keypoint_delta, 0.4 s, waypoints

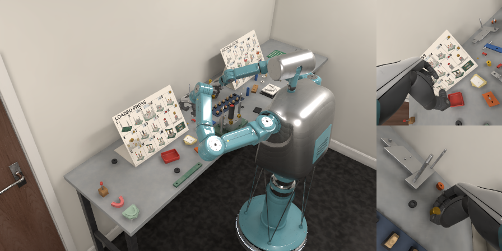R 171 1369 1938, 0 100 0, -75 0 66, 17, tips 16 30 124, 24 63 125, 6 63 125. L -1 1091 1391, 0 100 0, 74 0 -67, 20, tips 17 -23 106, 17 -71 107, 7 -44 74. Base. Camera 1388, 0 64 76, 100 0 0

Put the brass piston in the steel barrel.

R500492500489500510511500490t501513496i499494498m500494497 L500500500497500503503500497t500500500i500500500m500500500 B500500500
